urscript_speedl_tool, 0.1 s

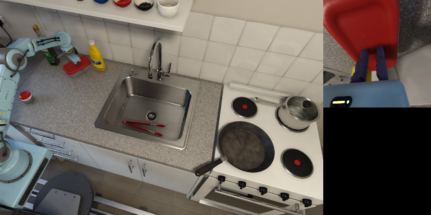R -551 931 973, 3 100 9, -70 -4 71, 18. Base. Camera 1918, 1 83 56, 100 -1 0

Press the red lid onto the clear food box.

speedl(in_tool([-0.008, 0.005, -0.109, 0.00, 0.00, 0.00]), a=5)
rq_move(192)
set_base([0.000, 0.000, 0.00])
